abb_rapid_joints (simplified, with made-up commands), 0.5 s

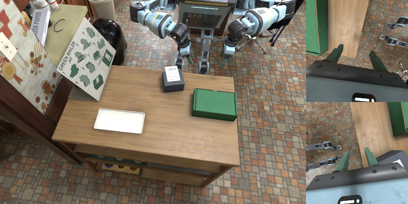R joints 131 31 -92 93 112 -70 -30, 540 -51 981, 1 45 -89, 100 0 1, 47. L joints 148 29 -108 91 113 -79 -33, 550 122 1007, 8 -9 -99, -100 0 -8, 80. Torso joints 358. Base. Camera 1403 -133 1879, -51 -10 -86, -16 99 -2
T_ROB_R: MoveAbsJ [131.3,31.4,-91.8,93.0,112.2,-69.7,-30.1], v10, fine, tool0;
T_ROB_R: g_MoveTo 46.7;
T_ROB_L: MoveAbsJ [148.5,28.7,-108.3,91.2,113.5,-79.0,-32.6], v10, fine, tool0;
T_ROB_L: g_MoveTo 79.7;
Set_torso [357.9];
Set_base [0.0,0.0,0.0];

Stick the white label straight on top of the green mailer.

T_ROB_R: MoveAbsJ [135.2,39.8,-90.8,103.1,103.4,-66.6,-31.7], v150, fine, tool0;
T_ROB_R: g_MoveTo 25.7;
T_ROB_L: MoveAbsJ [148.3,28.5,-108.3,91.1,113.4,-78.9,-32.6], v10, fine, tool0;
Set_base [-0.3,0.0,0.0];
